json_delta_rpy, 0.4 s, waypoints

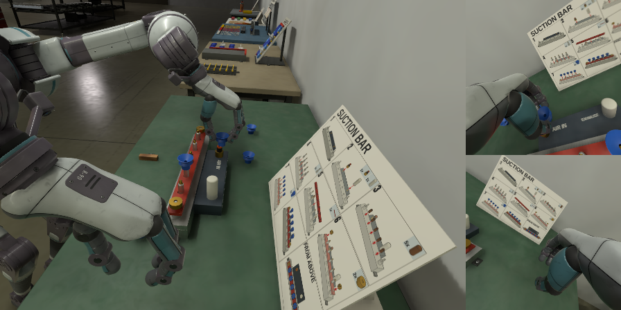R 892 -282 183, 0 0 -100, 96 27 0, 38, tips 21 29 153, 34 87 155, 9 87 154. L 845 175 137, 1 1 -100, -90 -43 -1, 27, tips 21 -31 153, 34 -80 154, 9 -78 154. Base. Camera 1069 -444 497, -25 80 -54, 94 33 5

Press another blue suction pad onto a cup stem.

{"right": {"position": {"x": 0.1, "y": -0.5, "z": 0.1}, "rotation": {"roll": -0.2, "pitch": 0.3, "yaw": -0.1}, "thumb": {"thumb_x": -0.1, "thumb_y": 0.1, "thumb_z": 0.0}, "index": {"index_x": -0.3, "index_y": 0.3, "index_z": 0.1}, "middle": {"middle_x": 0.0, "middle_y": 0.1, "middle_z": 0.0}}, "left": {"position": {"x": -54.8, "y": -60.3, "z": 14.9}, "rotation": {"roll": -0.1, "pitch": 0.0, "yaw": 0.0}, "grip": 0.11, "thumb": {"thumb_x": 1.8, "thumb_y": -17.7, "thumb_z": -4.0}, "index": {"index_x": -1.5, "index_y": 9.0, "index_z": -2.5}, "middle": {"middle_x": -0.4, "middle_y": 7.8, "middle_z": -2.8}}, "base": {"forward": -0.1, "left": 0.1, "turn_left": 0.0}}
